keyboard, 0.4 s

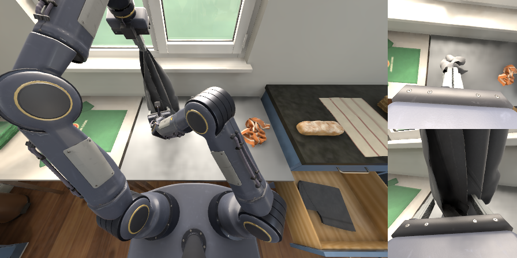R -198 548 507, -28 40 87, 95 -1 31, 90. L -195 223 533, 0 91 42, 100 0 -1, 2. Base. Head 0 55. Camera 1111, 0 82 57, 100 0 0

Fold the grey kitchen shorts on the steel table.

R> x19 L> x2
